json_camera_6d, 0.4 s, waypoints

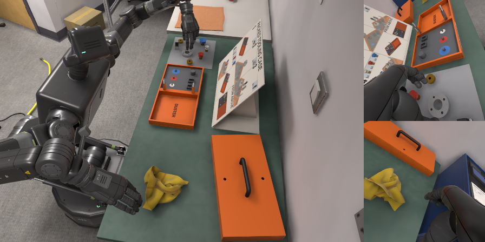R -177 211 752, -1 64 77, 99 13 -10, 96, tips 15 -12 123, 21 106 124, 4 106 125, -13 107 122, -28 104 102. L 25 -396 1358, 0 64 77, -26 -74 62, 68, tips 15 -5 124, 24 -88 125, 6 -88 125, -10 -41 66, -21 -39 59. Base. Camera 862, 0 -64 -77
{"right": {"position": [-0.177, 0.211, 0.752], "rotation": [0.165, -0.755, 0.635, 0.986, 0.130, -0.102], "gripper": 0.096, "thumb": [0.015, -0.012, 0.123], "index": [0.021, 0.106, 0.124], "middle": [0.004, 0.106, 0.125], "ring": [-0.013, 0.107, 0.122], "little": [-0.028, 0.104, 0.102]}, "left": {"position": [0.025, -0.396, 1.358], "rotation": [-0.965, 0.200, -0.172, -0.264, -0.740, 0.618], "gripper": 0.068, "thumb": [0.015, -0.005, 0.124], "index": [0.024, -0.088, 0.125], "middle": [0.006, -0.088, 0.125], "ring": [-0.010, -0.041, 0.066], "little": [-0.021, -0.039, 0.059]}, "base": [0.000, 0.000, 0.000]}

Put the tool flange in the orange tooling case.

{"right": {"position": [-0.177, 0.211, 0.752], "rotation": [0.164, -0.755, 0.634, 0.986, 0.129, -0.102], "gripper": 0.096, "thumb": [0.015, -0.012, 0.123], "index": [0.021, 0.106, 0.124], "middle": [0.004, 0.106, 0.125], "ring": [-0.013, 0.107, 0.122], "little": [-0.028, 0.104, 0.102]}, "left": {"position": [0.028, -0.361, 1.403], "rotation": [-0.964, 0.200, -0.173, -0.265, -0.740, 0.618], "gripper": 0.068, "thumb": [0.015, -0.005, 0.124], "index": [0.024, -0.089, 0.125], "middle": [0.006, -0.088, 0.125], "ring": [-0.010, -0.041, 0.066], "little": [-0.022, -0.039, 0.059]}, "base": [0.000, 0.000, 0.000]}
